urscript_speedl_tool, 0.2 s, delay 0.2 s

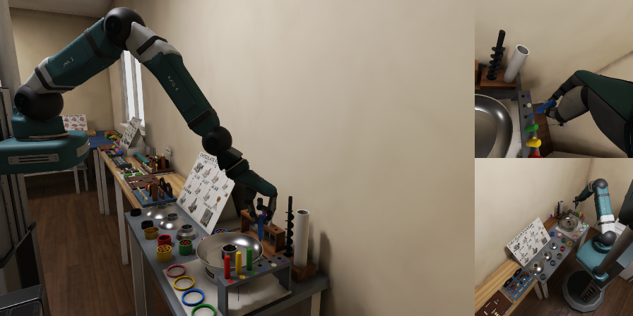R 63 321 693, 0 100 0, 97 0 -23, 3, tips 15 33 124, 16 59 125, 7 45 63. Base. Camera 564, 0 22 98, 100 0 0

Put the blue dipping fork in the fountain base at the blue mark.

speedl(in_tool([0.000, 0.001, 0.024, 0.00, 0.00, 0.00]), a=5)
rq_move(255)
set_thumb([0.000, 0.000, 0.000])
set_index([0.000, 0.000, 0.000])
set_middle([0.000, 0.000, 0.000])
set_base([0.000, 0.000, 0.00])
